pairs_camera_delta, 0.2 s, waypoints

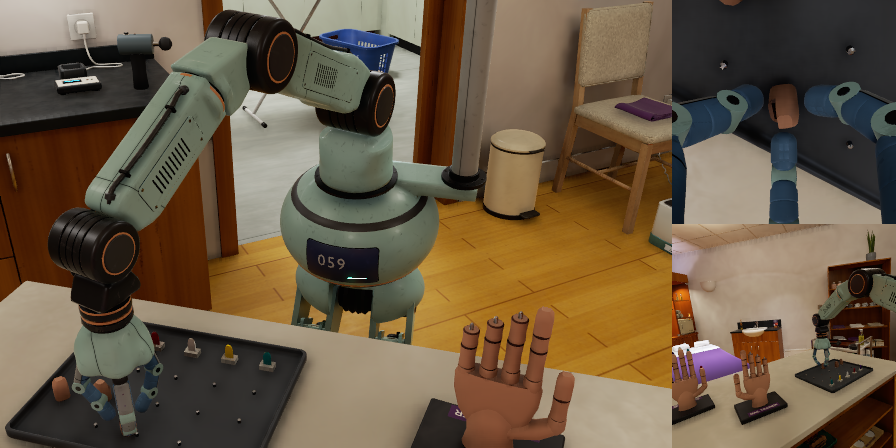R -272 244 893, -1 88 48, 99 7 -11, 30, tips 0 -23 147, 20 12 147, -19 11 147. Base. Camera 684, 1 -88 -48

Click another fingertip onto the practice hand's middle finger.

position x=+0 y=+8 z=+4 rotation rx=-0.1 ry=+0.0 rz=+0.0 grip=+1 thumb thumb_x=+0 thumb_y=+0 thumb_z=+0 index index_x=+0 index_y=+0 index_z=+0 middle middle_x=+0 middle_y=+0 middle_z=+0 | base forward=+0 left=+0 turn_left=+0.0
